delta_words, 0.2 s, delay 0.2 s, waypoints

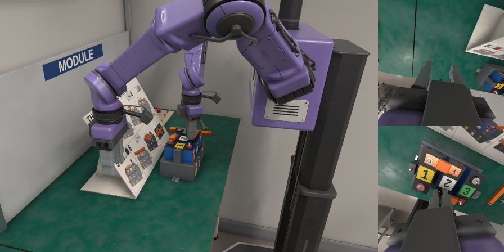R 20 499 959, 1 100 0, -35 1 94, 9. L -176 422 640, 0 100 0, 18 0 98, 46. Base. Camera 1435, 1 44 90, 100 -3 0

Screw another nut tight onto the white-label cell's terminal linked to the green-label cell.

R near 2 ccw 11 tipleft 1 open 4 L left 1 down 1 cw 1 B500500501
